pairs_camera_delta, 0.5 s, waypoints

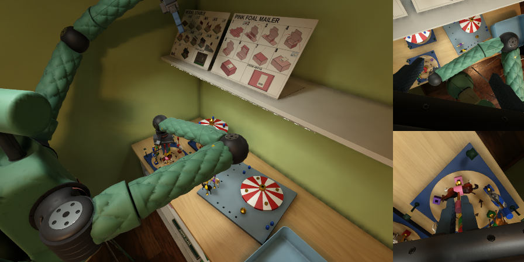R -190 123 1230, 4 81 58, -99 10 -6, 11. L -63 -421 833, 37 82 43, 5 44 -89, 110. Base. Camera 968, -4 -82 -58

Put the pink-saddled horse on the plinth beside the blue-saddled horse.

R: position x=-1 y=+4 z=+1 rotation rx=-0.3 ry=+0.5 rz=+0.2 grip=-11 | L: position x=+0 y=+0 z=+0 rotation rx=+0.1 ry=+0.0 rz=+0.1 | base forward=+0 left=+0 turn_left=+0.0
